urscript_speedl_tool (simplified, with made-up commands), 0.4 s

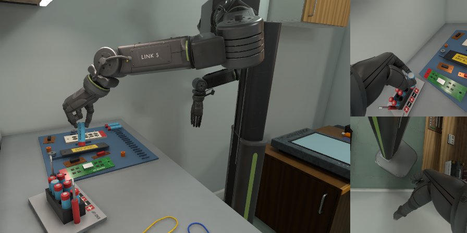R 147 421 1275, 2 80 60, -6 60 -80, 81, tips 13 -10 103, 18 89 104, 3 90 105, -11 90 102, -24 88 86. L -249 227 607, -4 97 23, 98 -2 22, 6, tips 13 -26 105, 13 -51 106, 5 -38 53, -8 -36 47, -18 -35 42. Base. Camera 1285, 1 31 95, 100 -3 0

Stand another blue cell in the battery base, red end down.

right: speedl(in_tool([0.000, 0.000, 0.000, 0.00, 0.00, 0.00]), a=5)
right: rq_move(0)
right: set_thumb([0.000, 0.000, 0.000])
right: set_index([0.000, 0.000, 0.000])
right: set_middle([0.000, 0.000, 0.000])
right: set_ring([0.000, 0.000, 0.000])
right: set_little([0.000, 0.000, 0.000])
left: speedl(in_tool([-0.156, -0.052, -0.046, 0.18, 0.48, -0.45]), a=5)
left: rq_move(255)
left: set_thumb([0.000, 0.000, 0.000])
left: set_index([0.000, 0.000, 0.000])
left: set_middle([0.000, 0.000, 0.000])
left: set_ring([0.000, 0.000, 0.000])
left: set_little([0.000, 0.000, 0.000])
set_base([0.000, 0.000, 0.000])
